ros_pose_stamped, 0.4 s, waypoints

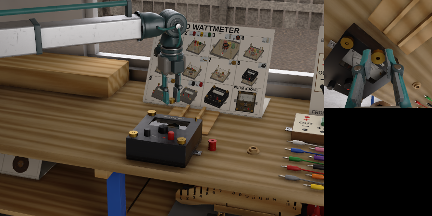R 839 568 118, 0 0 -100, 76 65 0, 22. Base. Camera 1167 -916 702, -22 90 -38, 97 24 1
pose: {position: {x: 0.8390, y: 0.5677, z: 0.1177}, orientation: {x: 0.419, y: 0.908, z: 0.001, w: 0.002}}
gripper: {position: 0.0222}
base: {forward: 0.0000, left: 0.0000, turn_left: 0.000}

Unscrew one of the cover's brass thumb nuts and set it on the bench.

pose: {position: {x: 0.7586, y: 0.6040, z: 0.0530}, orientation: {x: 0.774, y: 0.633, z: -0.002, w: 0.002}}
gripper: {position: 0.0126}
